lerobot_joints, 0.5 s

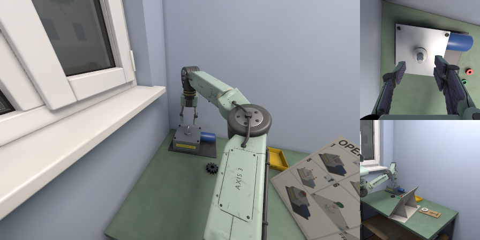R joints 17 116 -95 59 -65 99 31, 826 160 177, 0 0 -100, 22 -98 0, 57. Torso joints 601. Base. Camera 242 27 535, 82 26 -51, 30 -95 0
{"j1.pos": 16.5, "j2.pos": 115.6, "j3.pos": -95.0, "j4.pos": 59.1, "j5.pos": -65.3, "j6.pos": 99.1, "j7.pos": 31.0, "grip.pos": 48, "t1.pos": 601.4, "forward.pos": 0.0, "left.pos": 0.0, "turn_left.pos": 0.0}

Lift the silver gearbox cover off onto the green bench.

{"j1.pos": 16.6, "j2.pos": 115.6, "j3.pos": -96.1, "j4.pos": 59.8, "j5.pos": -65.2, "j6.pos": 98.1, "j7.pos": 38.4, "grip.pos": 48, "t1.pos": 601.4, "forward.pos": 0.0, "left.pos": 0.0, "turn_left.pos": 0.0}
